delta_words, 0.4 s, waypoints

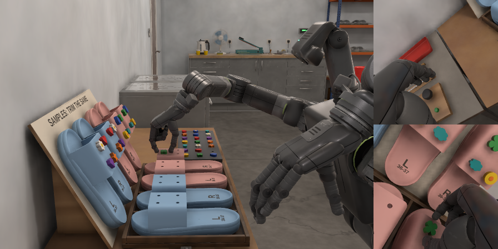R -72 345 1091, 0 100 -1, -100 0 -1, 16, tips 15 25 125, 15 69 126, 6 43 69, -10 41 63, -21 39 57. L 162 247 493, 0 100 0, 100 0 2, 96, tips 15 12 123, 21 -106 124, 4 -106 125, -13 -107 122, -28 -104 102. Base. Camera 432, 0 24 97, 100 0 0

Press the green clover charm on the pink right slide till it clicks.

R up 3 tipaway 0 close 1t500500500i500500500m500500503r500500503l500500502 L away 1 tipaway 0 B501500500
